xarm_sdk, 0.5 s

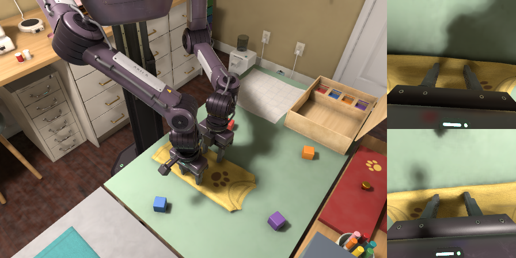R 494 54 21, -5 9 -99, -86 -52 0, 50. L 436 149 22, 5 -9 -99, 86 52 0, 50. Base. Camera 978 -103 759, -66 23 -72, 33 94 -1
right.set_servo_cartesian([494.4, 53.6, 20.8, -179.9, 6.1, -58.9])
right.set_gripper_position(389)
left.set_servo_cartesian([436.0, 149.1, 21.6, -179.8, 6.0, 121.1])
left.set_gripper_position(385)
base.move(0.0, 0.0, 0.0)

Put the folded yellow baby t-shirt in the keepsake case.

right.set_servo_cartesian([495.1, 52.9, 14.3, -179.8, 6.0, -58.9])
left.set_servo_cartesian([435.3, 149.2, 14.9, -179.8, 6.1, 121.1])
